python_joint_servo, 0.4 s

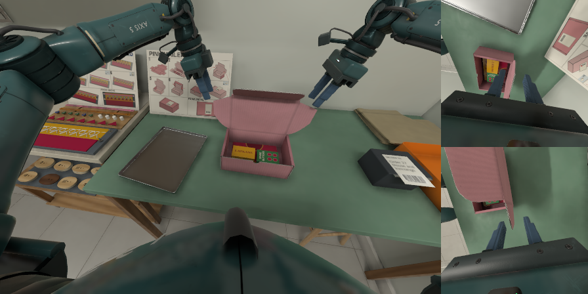R joints 112 41 -106 68 -61 86 -63, 571 -250 228, 5 28 -96, 100 -4 5, 38. L joints 102 22 -88 62 -72 88 -53, 585 92 229, 5 -28 -96, 100 -6 7, 38. Torso joints 331. Base. Head 5 46. Camera 111 7 460, 69 6 -72, 9 -100 0
right.servo_j([1.959, 0.712, -1.849, 1.180, -1.064, 1.493, -1.096])
right.gripper.move(0.038)
left.servo_j([1.784, 0.390, -1.539, 1.086, -1.264, 1.532, -0.921])
left.gripper.move(0.038)
torso.move(0.331)
base.move(0.000, 0.000, 0.000)
head.move(0.091, 0.800)

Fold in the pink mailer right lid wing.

right.servo_j([1.957, 0.713, -1.850, 1.183, -1.068, 1.488, -1.095])
right.gripper.move(0.031)
left.servo_j([1.782, 0.383, -1.543, 1.081, -1.269, 1.533, -0.920])
left.gripper.move(0.031)
